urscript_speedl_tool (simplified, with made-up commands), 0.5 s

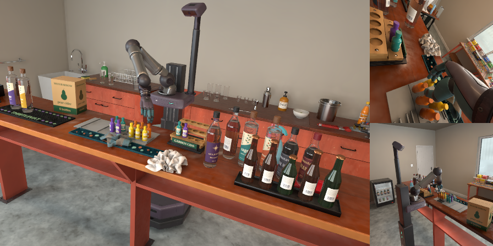R -166 546 1448, 0 100 0, 32 0 -95, 27, tips 15 26 125, 24 68 126, 6 68 125, -10 40 66, -22 39 59. Base. Camera 674, 3 35 93, 100 -9 0

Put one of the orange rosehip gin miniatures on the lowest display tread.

speedl(in_tool([-0.001, 0.000, 0.047, 0.00, 0.00, 0.00]), a=5)
rq_move(183)
set_thumb([0.000, 0.000, 0.000])
set_index([0.000, 0.000, 0.000])
set_middle([0.000, 0.000, 0.000])
set_ring([0.000, 0.000, 0.000])
set_little([0.000, 0.000, 0.000])
set_base([0.000, 0.000, 0.000])
